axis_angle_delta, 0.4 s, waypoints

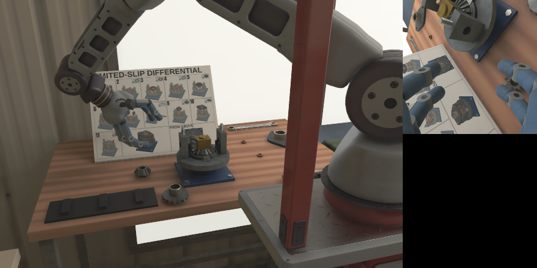R 695 356 144, 19 -67 -71, -54 54 -65, 70, tips 18 -43 146, 18 43 147, -18 43 147, -18 -42 147. Base. Camera -237 421 496, 90 -21 -37, -24 -97 -2

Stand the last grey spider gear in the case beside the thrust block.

position: 0.1 0.9 -1.3; rotation: -0.39 0.35 0.85 31.3; gripper: 6.9; thumb: 0.0 0.1 0.0; index: 0.0 0.0 0.0; middle: 0.0 -0.1 0.0; ring: 0.0 0.0 0.0
base: 0.0 0.0 -0.1
